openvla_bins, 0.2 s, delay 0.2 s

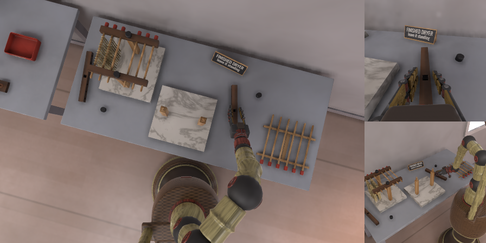R 294 -60 1380, 0 -74 67, 100 1 0, 43. Base. Camera 1412, 0 -7 -100

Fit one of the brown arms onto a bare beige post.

128 128 129 128 128 128 84 128 128 128
